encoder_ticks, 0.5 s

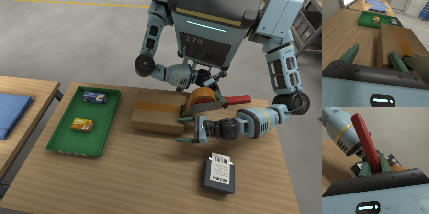R joints 88 -2 -113 109 -48 -79 -141, 375 198 971, 72 66 22, 16 -46 88, 26. L joints 66 42 -58 98 -74 32 -58, 535 63 880, 29 -90 -33, -95 -29 -5, 90. Torso joints 422. Base. Camera 820 125 1520, -47 -25 -84, -45 89 -1
3052,2027,760,3283,1501,1149,449,26,2799,2524,1385,3167,1207,2408,1384,90,422,0,0,2048

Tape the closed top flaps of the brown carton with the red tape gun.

3067,2052,788,3334,1511,1144,447,0,2802,2525,1373,3166,1187,2406,1387,90,422,0,0,2048
